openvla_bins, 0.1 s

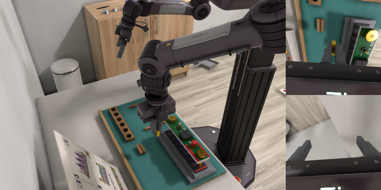R -116 -222 1213, -34 77 54, 11 60 -79, 110. L 45 117 818, 3 79 61, 90 -29 33, 8. Base. Camera 717, -3 -79 -61

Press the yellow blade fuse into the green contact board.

128 128 128 128 128 128 255 142 122 121 128 128 128 0 128 128 128
